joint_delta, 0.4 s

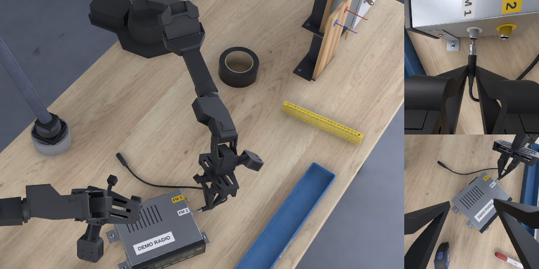R joints 36 -10 109 28 59 107, 322 -182 213, 7 54 -84, 98 11 16, 66. L joints 45 50 49 17 61 84, 470 -16 45, 6 -42 -90, -69 63 -35, 10. Camera 708 -735 1481, -20 52 -83, 91 41 4

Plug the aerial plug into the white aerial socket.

L504500500497498504490
